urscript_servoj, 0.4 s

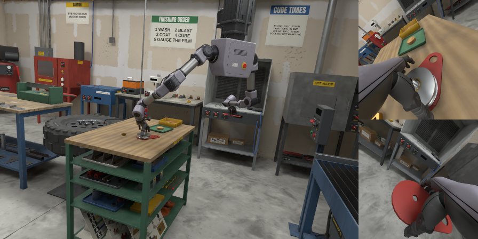R joints -6 14 88 -23 -61 65, 424 -448 105, 3 -5 -100, 59 -80 6, 96, tips 15 -5 124, 27 117 118, 5 104 126, -16 103 123, -40 103 102. L joints -19 49 63 104 -49 -90, 228 563 19, -6 0 -100, -78 63 4, 96, tips 15 12 123, 29 -131 105, 5 -132 107, -18 -125 109, -44 -119 90. Torso joints 700. Base. Camera -1366 1191 536, 85 -49 -21, -48 -87 9
servoj([-0.1006, 0.2379, 1.5380, -0.3968, -1.0645, 1.1383]) # right
rq_move(0) # right
set_thumb([0.015, -0.005, 0.124]) # right
set_index([0.027, 0.117, 0.118]) # right
set_middle([0.005, 0.104, 0.126]) # right
set_ring([-0.016, 0.103, 0.123]) # right
set_little([-0.040, 0.103, 0.102]) # right
servoj([-0.3331, 0.8600, 1.1074, 1.8163, -0.8560, -1.5720]) # left
rq_move(0) # left
set_thumb([0.015, 0.012, 0.123]) # left
set_index([0.029, -0.131, 0.105]) # left
set_middle([0.005, -0.132, 0.107]) # left
set_ring([-0.018, -0.125, 0.109]) # left
set_little([-0.044, -0.119, 0.090]) # left
set_torso([0.700])
set_base([0.000, 0.000, 0.0000])

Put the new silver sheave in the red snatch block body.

servoj([-0.0996, 0.2376, 1.5424, -0.3981, -1.0698, 1.1356]) # right
rq_move(30) # right
set_thumb([0.013, 0.019, 0.125]) # right
set_index([0.030, 0.099, 0.124]) # right
set_middle([0.005, 0.086, 0.126]) # right
set_ring([-0.018, 0.096, 0.125]) # right
set_little([-0.040, 0.102, 0.103]) # right
servoj([-0.4723, 0.9739, 1.2824, 1.8972, -0.7719, -1.4773]) # left
rq_move(1) # left
set_thumb([0.016, 0.021, 0.118]) # left
set_index([0.029, -0.132, 0.104]) # left
set_middle([0.005, -0.132, 0.105]) # left
set_ring([-0.018, -0.130, 0.105]) # left
set_little([-0.044, -0.123, 0.086]) # left
set_base([0.000, 0.000, 0.0001])
